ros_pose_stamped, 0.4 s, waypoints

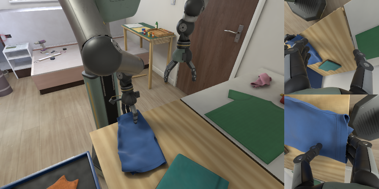R 271 -170 30, 26 -15 -95, -83 47 -30, 49, tips 0 -35 145, 23 32 147, 0 31 147, -23 32 147. L 415 43 207, 9 -15 -98, 87 50 1, 122, tips 0 71 145, 23 -69 147, 0 -69 146, -23 -69 147. Base. Camera 624 -618 594, -44 67 -59, 84 55 0
right_pose: {position: {x: 0.2706, y: -0.1703, z: 0.0300}, orientation: {x: -0.497, y: 0.854, z: -0.133, w: 0.076}}
right_gripper: {position: 0.0486}
right_thumb: {thumb_x: 0.0000, thumb_y: -0.0352, thumb_z: 0.1449}
right_index: {index_x: 0.0230, index_y: 0.0323, index_z: 0.1466}
right_middle: {middle_x: 0.0000, middle_y: 0.0311, middle_z: 0.1467}
right_ring: {ring_x: -0.0230, ring_y: 0.0321, ring_z: 0.1466}
left_pose: {position: {x: 0.4146, y: 0.0434, z: 0.2073}, orientation: {x: 0.499, y: 0.862, z: -0.040, w: 0.078}}
left_gripper: {position: 0.1216}
left_thumb: {thumb_x: 0.0000, thumb_y: 0.0706, thumb_z: 0.1450}
left_index: {index_x: 0.0230, index_y: -0.0688, index_z: 0.1467}
left_middle: {middle_x: 0.0000, middle_y: -0.0687, middle_z: 0.1464}
left_ring: {ring_x: -0.0230, ring_y: -0.0688, ring_z: 0.1467}
base: {forward: 0.0000, left: 0.0000, turn_left: 0.000}

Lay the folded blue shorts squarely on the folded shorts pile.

right_pose: {position: {x: 0.2675, y: -0.1691, z: 0.0309}, orientation: {x: -0.497, y: 0.854, z: -0.133, w: 0.076}}
right_gripper: {position: 0.0375}
right_thumb: {thumb_x: 0.0000, thumb_y: -0.0288, thumb_z: 0.1445}
right_index: {index_x: 0.0230, index_y: 0.0282, index_z: 0.1466}
right_middle: {middle_x: 0.0000, middle_y: 0.0267, middle_z: 0.1467}
right_ring: {ring_x: -0.0230, ring_y: 0.0273, ring_z: 0.1466}
left_gripper: {position: 0.1211}
left_thumb: {thumb_x: 0.0000, thumb_y: 0.0704, thumb_z: 0.1451}
left_index: {index_x: 0.0230, index_y: -0.0691, index_z: 0.1459}
left_middle: {middle_x: 0.0000, middle_y: -0.0690, middle_z: 0.1463}
left_ring: {ring_x: -0.0230, ring_y: -0.0690, ring_z: 0.1460}
base: {forward: -0.0001, left: 0.0001, turn_left: 0.000}
